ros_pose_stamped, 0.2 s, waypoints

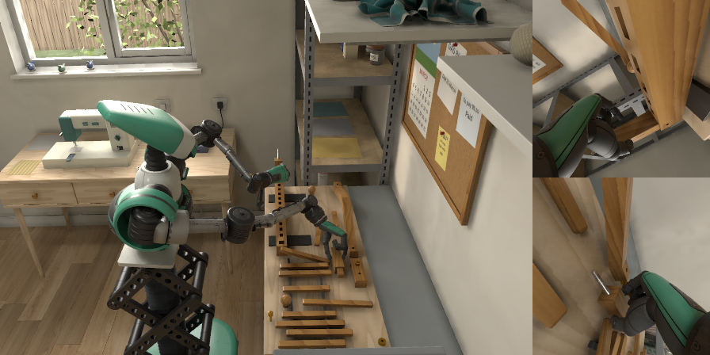R 646 -12 37, 0 -58 -82, 100 1 0, 21, tips 13 22 124, 15 71 126, 6 43 74, -10 40 66, -22 39 60. L 444 449 134, -1 98 -20, -100 -1 1, 27, tips 15 -18 125, 15 -74 125, 7 -44 65, -10 -42 57, -22 -41 51. Base. Camera 425 -1316 1185, -2 85 -52, 100 0 -3
right_pose: {position: {x: 0.6463, y: -0.0120, z: 0.0369}, orientation: {x: 0.672, y: 0.677, z: -0.213, w: 0.214}}
right_gripper: {position: 0.0206}
right_thumb: {thumb_x: 0.0134, thumb_y: 0.0217, thumb_z: 0.1243}
right_index: {index_x: 0.0152, index_y: 0.0711, index_z: 0.1258}
right_middle: {middle_x: 0.0062, middle_y: 0.0435, middle_z: 0.0742}
right_ring: {ring_x: -0.0101, ring_y: 0.0401, ring_z: 0.0661}
right_little: {little_x: -0.0215, little_y: 0.0389, little_z: 0.0596}
left_pose: {position: {x: 0.4435, y: 0.4494, z: 0.1341}, orientation: {x: -0.548, y: 0.547, z: 0.452, w: 0.442}}
left_gripper: {position: 0.0267}
left_thumb: {thumb_x: 0.0147, thumb_y: -0.0178, thumb_z: 0.1245}
left_index: {index_x: 0.0148, index_y: -0.0745, index_z: 0.1254}
left_middle: {middle_x: 0.0066, middle_y: -0.0444, middle_z: 0.0648}
left_ring: {ring_x: -0.0100, ring_y: -0.0424, ring_z: 0.0566}
left_little: {little_x: -0.0221, little_y: -0.0409, little_z: 0.0515}
base: {forward: 0.0000, left: 0.0000, turn_left: 0.000}

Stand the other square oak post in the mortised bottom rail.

right_pose: {position: {x: 0.6463, y: -0.0119, z: 0.0356}, orientation: {x: 0.672, y: 0.677, z: -0.212, w: 0.214}}
right_gripper: {position: 0.0176}
right_thumb: {thumb_x: 0.0154, thumb_y: 0.0257, thumb_z: 0.1243}
right_index: {index_x: 0.0152, index_y: 0.0721, index_z: 0.1257}
right_middle: {middle_x: 0.0061, middle_y: 0.0443, middle_z: 0.0744}
right_ring: {ring_x: -0.0105, ring_y: 0.0402, ring_z: 0.0662}
right_little: {little_x: -0.0213, little_y: 0.0389, little_z: 0.0597}
left_pose: {position: {x: 0.4468, y: 0.4204, z: 0.1416}, orientation: {x: -0.563, y: 0.562, z: 0.434, w: 0.423}}
left_gripper: {position: 0.0290}
left_thumb: {thumb_x: 0.0149, thumb_y: -0.0166, thumb_z: 0.1245}
left_index: {index_x: 0.0147, index_y: -0.0769, index_z: 0.1254}
left_middle: {middle_x: 0.0066, middle_y: -0.0434, middle_z: 0.0718}
left_ring: {ring_x: -0.0100, ring_y: -0.0414, ring_z: 0.0606}
left_little: {little_x: -0.0209, little_y: -0.0395, little_z: 0.0559}
base: {forward: 0.0000, left: 0.0001, turn_left: 0.000}
